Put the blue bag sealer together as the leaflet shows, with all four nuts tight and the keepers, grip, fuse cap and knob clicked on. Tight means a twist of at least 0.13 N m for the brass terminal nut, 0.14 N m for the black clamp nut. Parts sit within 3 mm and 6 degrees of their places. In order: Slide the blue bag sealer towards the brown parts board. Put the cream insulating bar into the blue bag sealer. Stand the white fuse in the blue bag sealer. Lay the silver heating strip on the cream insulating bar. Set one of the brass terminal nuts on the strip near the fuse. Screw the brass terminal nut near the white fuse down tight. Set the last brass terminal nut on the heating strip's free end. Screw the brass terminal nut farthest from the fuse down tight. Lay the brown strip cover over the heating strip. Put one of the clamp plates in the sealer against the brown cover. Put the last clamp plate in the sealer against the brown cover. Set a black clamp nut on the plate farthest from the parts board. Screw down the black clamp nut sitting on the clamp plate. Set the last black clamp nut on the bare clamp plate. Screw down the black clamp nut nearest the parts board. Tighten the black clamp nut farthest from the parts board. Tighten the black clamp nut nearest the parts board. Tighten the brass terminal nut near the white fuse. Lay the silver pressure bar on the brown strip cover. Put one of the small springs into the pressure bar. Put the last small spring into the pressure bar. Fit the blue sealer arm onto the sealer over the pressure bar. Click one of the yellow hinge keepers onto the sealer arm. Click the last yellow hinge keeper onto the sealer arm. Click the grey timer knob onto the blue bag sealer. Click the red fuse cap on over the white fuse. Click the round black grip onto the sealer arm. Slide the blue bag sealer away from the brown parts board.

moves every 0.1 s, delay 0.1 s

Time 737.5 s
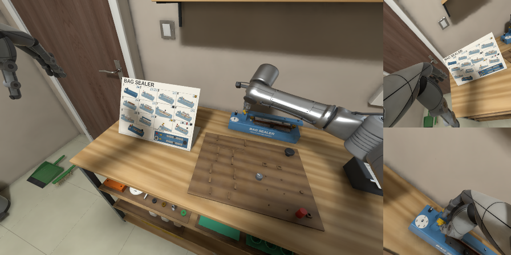C541 R567604415500600502526498597016t516535634i526567635m507567635r489543571e613564316 L404540342500600500495500400104t509510633i525388635m506387635r489387631e352516247

R501503445500466501500e545495457
R501510443500464501500
R500514443499464501500
R500516443499464501500
R500517443499464501500
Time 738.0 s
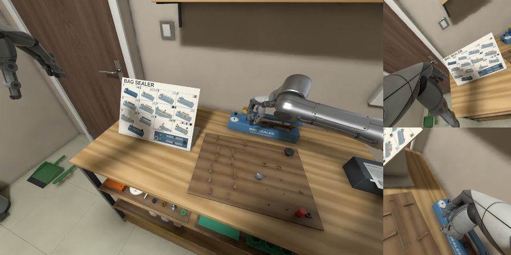C540 R567606388499600503468496595016t516535634i526567635m507567635r489543571e634562296 L404539342500600500495500400104t509510633i525388635m506387635r489387631e351516248

R500518443499464501500
R499520443499464501500
R499521443499464501500
R499522445499465501500
R499521449499467501500
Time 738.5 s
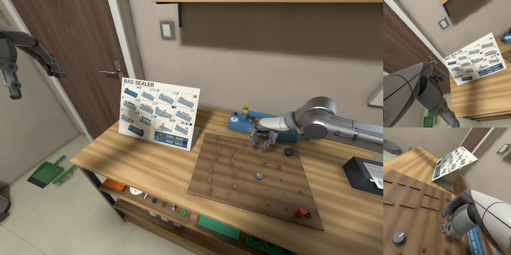C540 R567616359498600503418496556016t516535634i526567635m507567635r489543571e645557278 L403540342500600500495500400104t509510633i525388635m506387635r489387631e351516248

R499520454499471501500
R500517466499479501500
R500513478499486500500
R500507490
R500502496499498500500
